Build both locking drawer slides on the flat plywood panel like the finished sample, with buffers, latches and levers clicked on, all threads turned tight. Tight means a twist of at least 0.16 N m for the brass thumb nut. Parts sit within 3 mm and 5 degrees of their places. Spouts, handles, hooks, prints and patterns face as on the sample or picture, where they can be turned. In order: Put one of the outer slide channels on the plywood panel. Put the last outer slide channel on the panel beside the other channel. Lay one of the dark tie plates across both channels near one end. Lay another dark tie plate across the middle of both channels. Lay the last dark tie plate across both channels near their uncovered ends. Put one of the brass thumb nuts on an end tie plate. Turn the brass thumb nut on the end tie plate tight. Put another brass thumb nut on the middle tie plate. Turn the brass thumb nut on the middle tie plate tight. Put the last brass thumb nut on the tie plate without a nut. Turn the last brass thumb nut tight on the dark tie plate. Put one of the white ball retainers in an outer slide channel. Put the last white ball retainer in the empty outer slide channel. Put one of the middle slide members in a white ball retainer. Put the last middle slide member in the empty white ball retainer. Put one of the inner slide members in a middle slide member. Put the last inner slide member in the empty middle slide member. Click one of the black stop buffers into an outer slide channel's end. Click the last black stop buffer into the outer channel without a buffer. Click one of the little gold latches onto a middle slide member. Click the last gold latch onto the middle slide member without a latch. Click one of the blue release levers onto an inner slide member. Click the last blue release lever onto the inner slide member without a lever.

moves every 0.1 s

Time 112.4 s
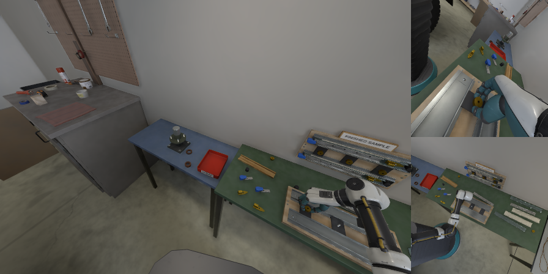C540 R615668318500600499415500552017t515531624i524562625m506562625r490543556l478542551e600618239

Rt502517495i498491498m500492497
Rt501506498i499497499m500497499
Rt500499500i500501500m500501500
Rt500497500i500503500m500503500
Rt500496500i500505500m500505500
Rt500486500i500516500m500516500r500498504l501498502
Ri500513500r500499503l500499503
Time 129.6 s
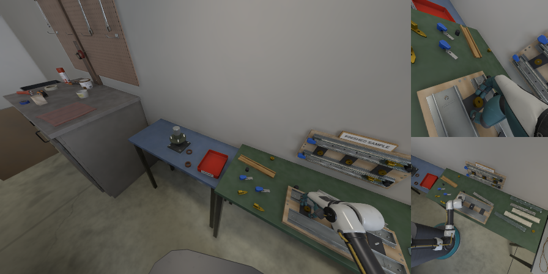C540 R615669318501600499490501599037t515521624i524573625m506573625r490540566l479539559e595624218

R500498501500451501500
R500498501500451501500
R499497500500453501500
R499498500500456501500
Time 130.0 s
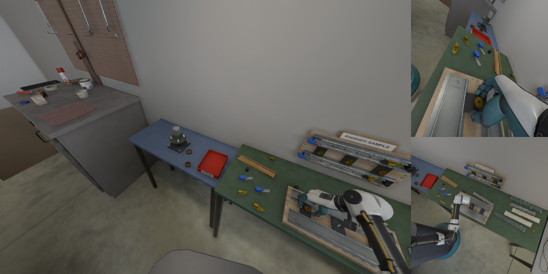C540 R615669318500600499433501574037t515521624i524573625m506573625r490540566l479539559e601619228

R499498500500466501500
R498498500500477500500
R498498499500489500500
R499498499
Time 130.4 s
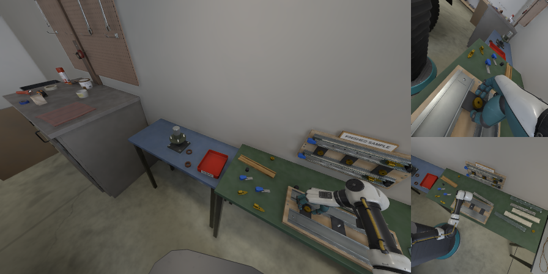C540 R615669317500600500415500552037t515521624i524573625m506573625r490540566l479539559e600618238

R499498499500499500500
R499498500
hold
Rt500504500i500496500m500495500
hold
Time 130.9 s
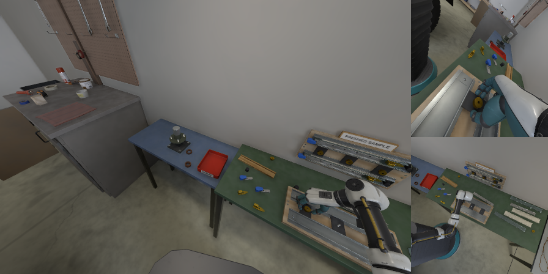C540 R615669318500600500414500552036t515522624i524572625m506572625r490540566l479539559e600618239

Rt500504500i500496500m500495500
Rt500504500i500496500m500495500
Ri500496500m500495500
Rt499503500i500496500m500495500
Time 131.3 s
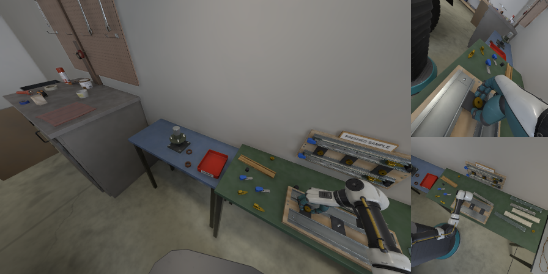C540 R615669318500600500414500552026t516526624i524567625m506566625r490540566l479539559e600618239

Rt499503500i500496500m500495500
Rt500504500i500496500m500495500
Rt500499500i500496500m500499500
Ri500495500
Rt501510498i499496499m500494498r500500499
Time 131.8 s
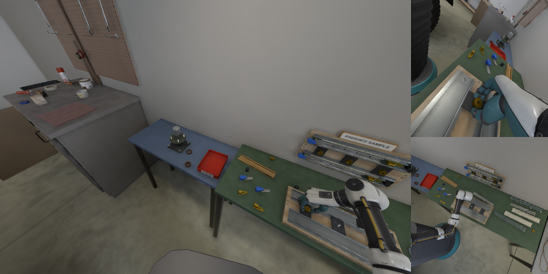C540 R615669318500600500414500552021t515527624i524562626m506562626r490540566l479539559e600618239

Rt502524493i498490497m499488495r500500497l500500498
Rt502527491i498489495m499487494
Ri498488495m499486494r500500497l501500497
R499498499500504500500t503525491i498487495r500500497
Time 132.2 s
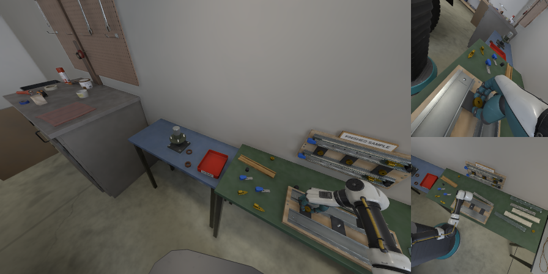C540 R615669318500600500414500552016t514530624i524562625m506560625r490540563l478539557e600618239

R499498499500513500500m500486494l501501498
R499498499500525499500t503526490r500500497l501501498
R499499499500538499500i497486495l500500498
R499499499500546500500t504529489i497485495m499485493r500501497l500500498
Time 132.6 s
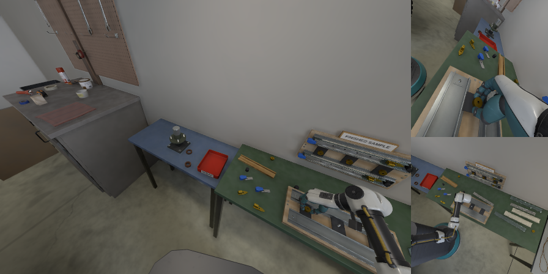C540 R615669318500600499428501570016t514530624i524561625m506560626r490540560l479540555e601619229

R499498499500549500500t504532487i497484494m499483492r500501497l500500498
R499499499500549500500t505533485i497482493m499482491l500501498
R498499500501549499500r500501498l500501498
R498499500501549499500
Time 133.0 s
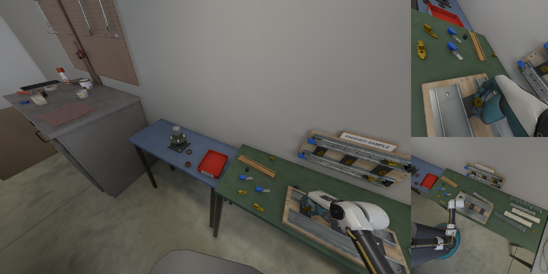C540 R615669318500600499493501600015t515531624i523562625m506560626r490541557l478541552e597623218

R498498500500547499500r500501499l500501499
R498498500500542500500
R498498501500533499500
R499498501500524499500t503533486r499502499
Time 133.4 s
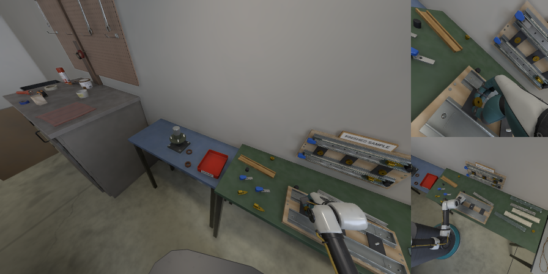C540 R615669318500600500547500588015t515531624i523562625m505560625r490542556l478542551e583632219

R499498501499513499500
hold
hold
R499498500500500500500
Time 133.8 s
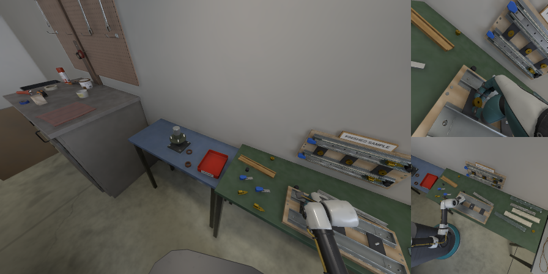C540 R615669318500600499556500583015t515531624i523562625m505559625r489543556l478542551e579634222

hold
hold
R499498500500508500500
R499498500500518500500
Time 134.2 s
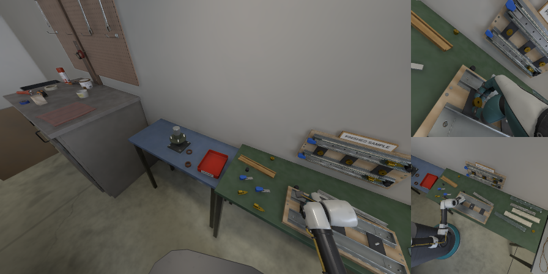C540 R615669318500600500562500579015t515531624i523562625m505559625r489543556l478542551e578634222

R499499501500530500500
R499499501500537500500
R499498501500542499500
R499498501499543499500
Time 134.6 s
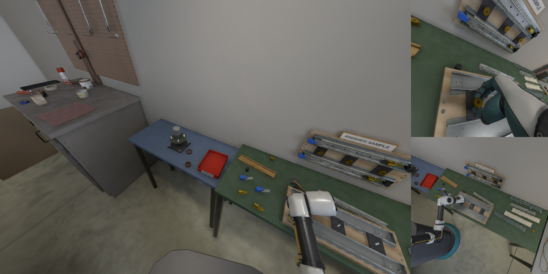C540 R616669318500600500588500547015t515530624i523561625m505559625r489543556l478542551e568638232

R499498501499544499500
R499498500500543500500
R499498500500540500500
R499498500500535500500
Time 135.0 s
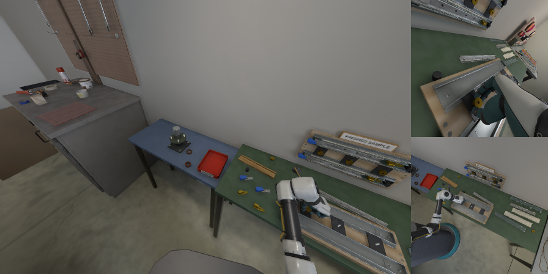C540 R616669318500600500599500486015t514530624i523561625m505560625r489543556l478542551e561637246

R499498500499527499500
R499498500499519500500
R499498500500510500500
R499498500500504500500
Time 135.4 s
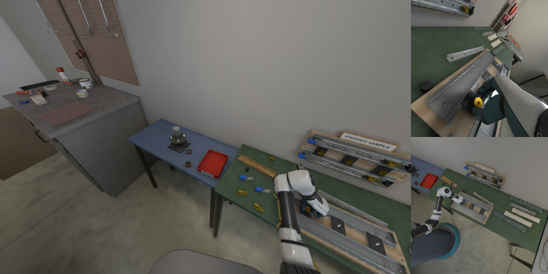C540 R616669317500600500593500464015t514530624i523561625m505559625r489543556l478542551e560635254

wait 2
Rt503526490i499487495m500487494
Rt501509498i500496499m500495498
Rt500499500i500501500m500501500
Rt500497500i499503500m500503500
Rt500495500i499505500m500505500
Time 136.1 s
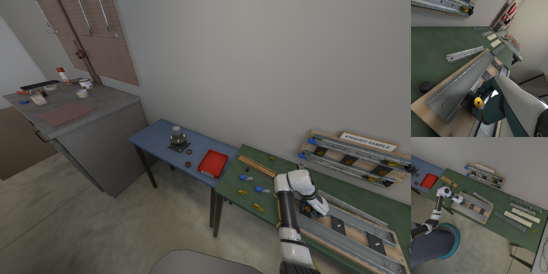C540 R616669318500600499593500464019t514528625i523563625m505562626r489543556l478542551e560635254

Rt501490499i500512499m500513499r500498504l501498503
Rt501492500i500510500m501512499l500499503
Rt501495500i501506500m501507499r500498507l501498506
Rt501500500m501501500r500500504l500499503
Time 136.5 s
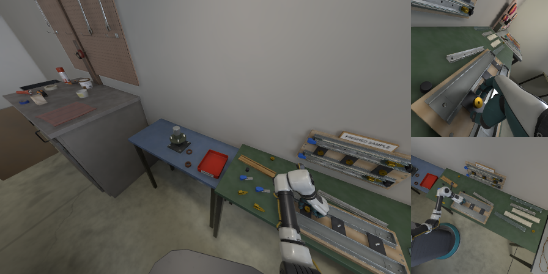C540 R616669318500600499593500464039t514520624i523574625m506574625r490541560l478540554e560635254

Ri500499500r500500503l500500502
R499498500500499500500i500499500r500500502l500500502
R499499500500492500500r500500502
R499499500500482500500r500500502
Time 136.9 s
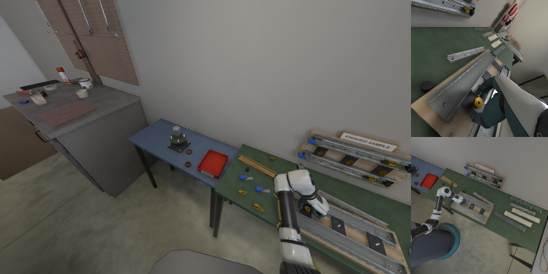C540 R616669318500600499594500467037t515521624i524573625m506573625r490541564l478540558e560635253

R499499499500468500500r500500502l501500501
R499498499500456500500l501500501
R500498498500450500500r500499501
R499498498501449500500
